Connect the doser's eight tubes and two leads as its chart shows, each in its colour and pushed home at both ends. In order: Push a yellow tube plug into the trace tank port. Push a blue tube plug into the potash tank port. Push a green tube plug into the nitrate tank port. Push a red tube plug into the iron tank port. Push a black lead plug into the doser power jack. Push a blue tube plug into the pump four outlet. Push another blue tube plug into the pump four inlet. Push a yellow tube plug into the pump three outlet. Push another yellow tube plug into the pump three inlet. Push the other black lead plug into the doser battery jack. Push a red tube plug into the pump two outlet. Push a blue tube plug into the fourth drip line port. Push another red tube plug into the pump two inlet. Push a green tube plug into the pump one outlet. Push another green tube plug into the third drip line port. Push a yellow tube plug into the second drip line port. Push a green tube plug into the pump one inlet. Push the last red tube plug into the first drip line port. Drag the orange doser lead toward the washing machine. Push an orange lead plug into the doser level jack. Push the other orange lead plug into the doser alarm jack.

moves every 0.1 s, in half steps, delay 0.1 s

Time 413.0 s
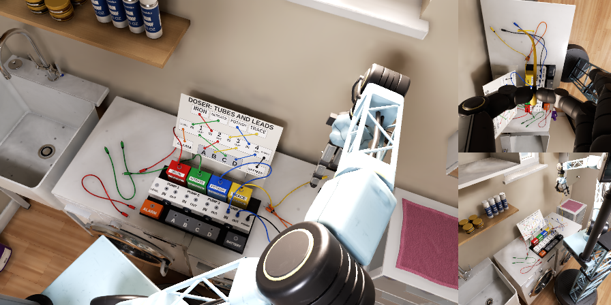C562 R579711363493600494465492407004t500485659i530595676m500512661r470601674e530619267

hold
hold
hold
hold
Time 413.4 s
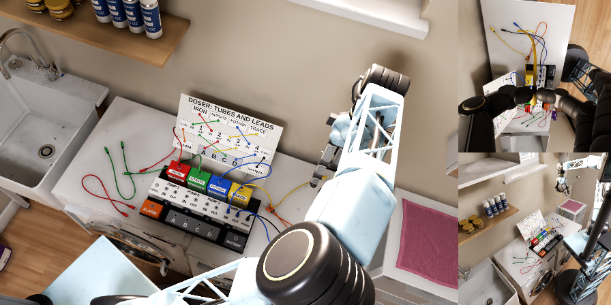C562 R579711363493600494465492407004t500485659i530595676m500512661r470601674e530619267

hold
hold
hold
hold
